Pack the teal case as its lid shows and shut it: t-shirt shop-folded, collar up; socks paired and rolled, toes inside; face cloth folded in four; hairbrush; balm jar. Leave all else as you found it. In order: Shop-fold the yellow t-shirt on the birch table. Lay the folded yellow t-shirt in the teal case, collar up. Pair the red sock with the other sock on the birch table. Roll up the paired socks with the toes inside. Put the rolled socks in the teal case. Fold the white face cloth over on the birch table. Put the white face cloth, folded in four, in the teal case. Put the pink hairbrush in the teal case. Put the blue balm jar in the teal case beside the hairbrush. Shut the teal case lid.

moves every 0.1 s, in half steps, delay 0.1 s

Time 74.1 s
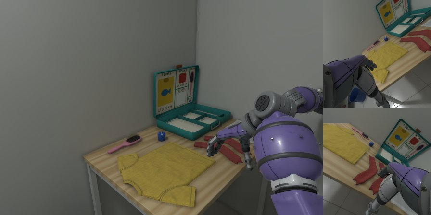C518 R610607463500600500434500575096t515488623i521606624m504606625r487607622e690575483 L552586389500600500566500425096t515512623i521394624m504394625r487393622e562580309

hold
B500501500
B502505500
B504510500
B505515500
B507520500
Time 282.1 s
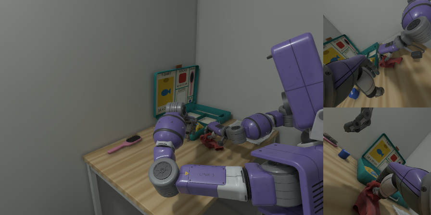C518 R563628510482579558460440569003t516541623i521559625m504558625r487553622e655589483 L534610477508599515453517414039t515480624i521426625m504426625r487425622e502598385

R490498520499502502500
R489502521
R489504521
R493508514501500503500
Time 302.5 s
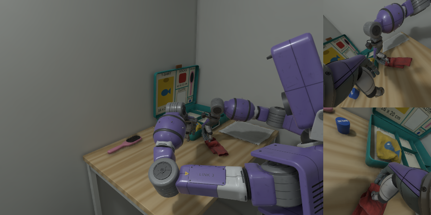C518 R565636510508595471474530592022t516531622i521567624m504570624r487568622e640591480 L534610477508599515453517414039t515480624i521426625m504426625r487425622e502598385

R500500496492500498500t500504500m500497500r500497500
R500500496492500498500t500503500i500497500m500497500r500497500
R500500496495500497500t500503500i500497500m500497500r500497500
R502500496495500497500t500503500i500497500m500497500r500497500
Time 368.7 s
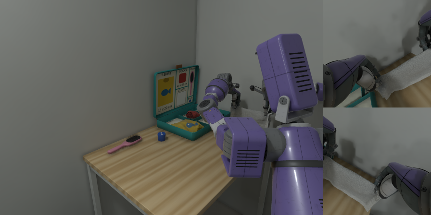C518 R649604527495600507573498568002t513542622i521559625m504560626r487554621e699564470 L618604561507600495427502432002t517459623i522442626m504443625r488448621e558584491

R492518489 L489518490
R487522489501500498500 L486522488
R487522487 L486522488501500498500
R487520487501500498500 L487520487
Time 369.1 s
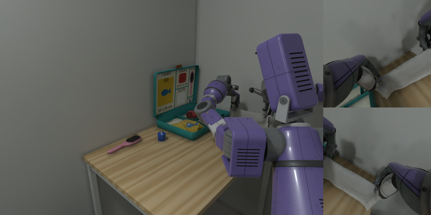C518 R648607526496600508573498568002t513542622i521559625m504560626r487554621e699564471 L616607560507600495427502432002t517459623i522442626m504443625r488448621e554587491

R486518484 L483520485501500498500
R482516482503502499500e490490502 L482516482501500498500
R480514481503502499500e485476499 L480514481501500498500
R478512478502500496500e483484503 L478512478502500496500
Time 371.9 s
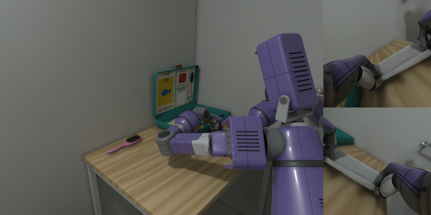C518 R617635496513596524571474566002t513543622i521559625m504560626r487554621e659566481 L586635530525596511429526434001t517459623i522441626m503443625r488449621e505609458

L500500500
hold
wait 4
R500502500 Lt500489496
R500502500497500501500e497490496 L500502500499500502500t499491497i499510497m501504499
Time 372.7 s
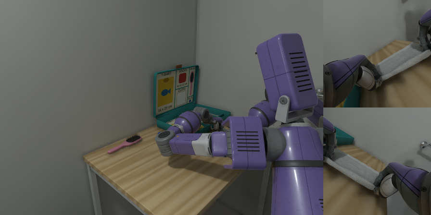C518 R617635496513596524571474566002t513543622i521559625m505560626r487554621e660566481 L585635530525596511429526434001t517459623i522441626m503443625r488449621e505609458

R499502497496500503500t503506498i500493498m500495498r500501500e502486496 L498502499496500503500t499494498i499508497m501503499r500498500
R499502497498500504500t502497501i500499499m499499499r500505500 L496502498496500503500t498502500i499502498m500499499r500494500
R497502496496500503500t502490502i500502500m499501500r500507500 L496500498496500503500t498508501i499497499m500495500r500491500
R496500498496500504500t501490502e500488496 L496500498496500504500i500498500m500497500
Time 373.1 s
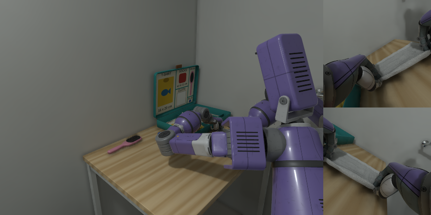C518 R617635496511597522571477566004t515540623i521559625m504560625r487557621e660564480 L585635530523597509429523434004t516461623i521442625m504443625r488445621e505609458

R495498497496500504500t500488501i500506501m500505500r500507500 L496498496496500504500t499510501i500493501m500493501r500492500
R494496495496500504500t500496501i500503501m500502500r501503500 L495498493497500505500t500504500i500497500m500497500r500496500
R492496494496500504500t500495500i500506500m500505500r501506500 L494496495497500505500t500506500i500494500m500494500r500494500
R494494495496500503500t500499500i500502500m500502500r500502500 L494494495496500503500t500502500i500498500m500498500r500498500
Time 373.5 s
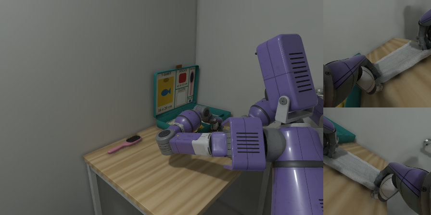C518 R615635495508598519572481567019t515529625i521564626m504563625r488564621e660563480 L584635529519598507428519433019t515470624i521437625m504436625r488436621e506608459

R492488494498500504500t500497500i500504500m500504500r500504500 L492488494496500503500t500504500i500496500m500496500r500496500
R493484492498500504500t500499500i500501500m500502500r500501500 L490484493
R493480492t500497500i500503500m500503500r500503500 L493480492497500501500t500503500i500497500m500497500r500497500
R492478494497500501500t500498500i500501500m500501500r500501500 L493478492496500503500t500503500i500498500m500498500r500497500
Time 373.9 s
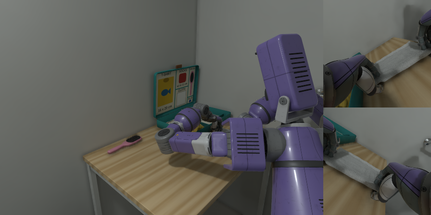C518 R614631493505598517572484567026t515526625i521568626m504568625r488568621e660561479 L582631527518598504428516432028t515474624i521432625m504432625r488431621e505606458

R492478494t500497500i500502500m500502500r500502500 L492478494r500498500
R495478493499500502500 L492478494i500499500
R496486496499500502500 L496486496
hold
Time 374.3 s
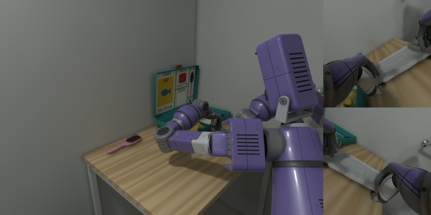C518 R612627492504599516572486568031t515524625i521569626m504570625r488570621e660560479 L580627526517599504428515432031t515476624i521430625m504430625r488429621e504604458

hold
hold
R500492504498492499500i500501500m500501500r500501500 L492494494499500502500i500499500m500499500
R502484510498484499500t500499500 L485488490t500501500r500499500
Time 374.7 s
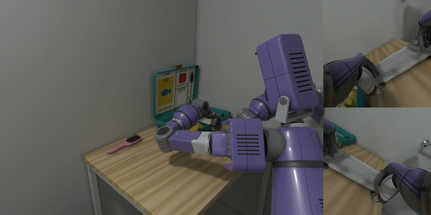C518 R612627492504599515571486569031t515524625i521570626m504570625r488570621e661559478 L580627525516599503428514432031t515477624i521430625m504430625r488429621e504604458

R503480513498482499500r500501500 L481484488502498501500m500499500
R504482513498480499500t500499500i500501500m500501500r500501500 L479484487t500502500i500499500m500498500r500498500
R504482513496478498500 L479484485502500501500m500499500r500499500
R504482513496478500500t500499500i500501500r500501500 L479484485501500503500i500498500m500498500r500499500
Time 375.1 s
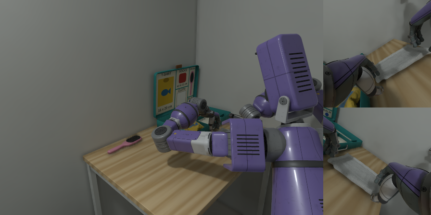C518 R613623495503599514559487579033t515523625i521571626m504571625r488572622e667557477 L575623523515599504428514432035t515478624i521429625m504428625r488428621e501601454

R504482515496478500500e531484491 L479482485501498503500m500499500r500499500
R503484517498476499500t500498500i500501500m500501500r500501500 L477482484t500501500m500499500
R503488517496476498500 L473484482502498501500i500499500m500499500r500499500
R504494518496474498500i500501500r500501500 L473484482t500502500i500499500m500498500r500498500
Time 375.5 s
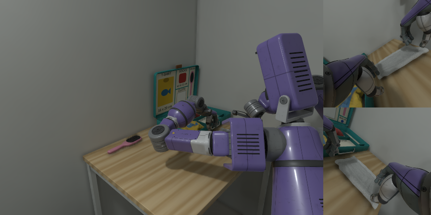C518 R613619498502599512547488588035t515521625i521572626m504572626r488573622e672554476 L571620520514599505429514431037t515479624i521427625m504427625r487427621e498599451

R504494520498472499500 L472484479502498501500i500499500
R504496522498472499500m501501500 L471484478501498503500t500502500i500498500r500498500
R504496524498472499500 L471486478501498503500m500499500
R504498524498470499500i500501500m500501500r500501500 L469486478t500502500m500499500r500499500
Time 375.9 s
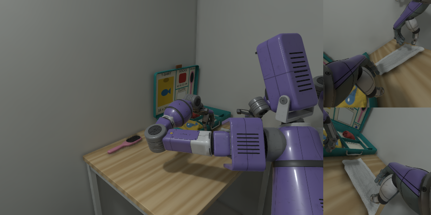C518 R614618503500600510525490596037t515521625i521573626m504573626r488573622e682556474 L564616515513599507430514430041t514481624i521425625m504425625r487424621e494594442

R504498524496470498500 L469486478500498500500i500499500r500499500
R503498526496468498500t500499500 L468486475499496502500t501502500i500499500m500499500r500499500
R503498526498468499500e537506489 L468488475501496503500r500499500
R503498526497468501500m500501500 L465488476502496501500i500499500m500498500r500499500
